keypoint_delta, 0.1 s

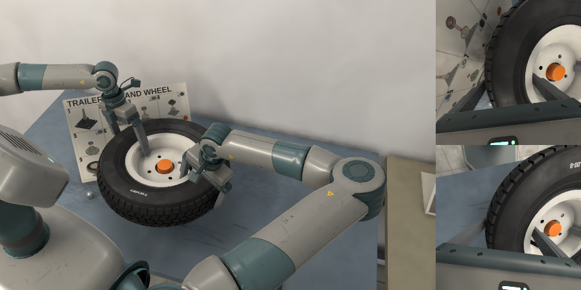R -47 909 686, -20 97 15, -75 -24 62, 125. L -273 909 870, 19 97 -15, 76 -24 -60, 125. Base. Camera 1086, 0 72 69, 100 -1 0

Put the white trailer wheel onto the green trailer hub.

R494508502492500512505500496 L505509496495499503513498492 B500500500
